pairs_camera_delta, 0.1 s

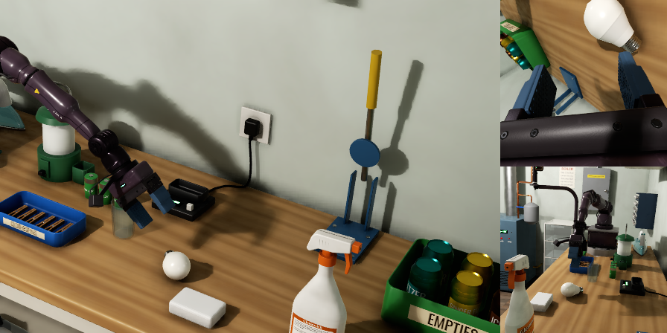R -201 98 1761, 59 81 7, -67 43 61, 70. Camera 1062, 8 -88 -47

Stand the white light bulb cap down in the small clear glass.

position x=+2 y=+31 z=-15 rotation rx=-14.7 ry=-6.8 rz=-5.8
